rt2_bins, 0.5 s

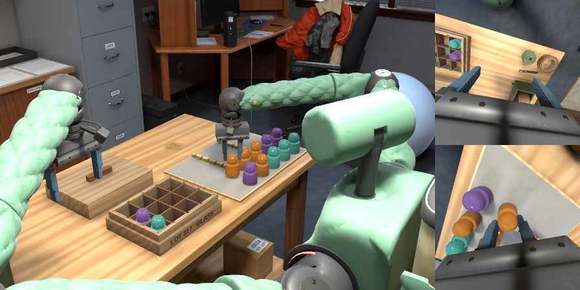R 663 -414 87, 0 0 -100, 73 68 0, 40. L 611 276 326, 0 0 -100, 0 100 0, 110. Base. Camera -214 875 883, 53 -73 -43, -81 -58 -2

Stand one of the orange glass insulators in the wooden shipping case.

0 134 158 193 128 128 128 185 128 128 128 128 128 128 0 128 128 128
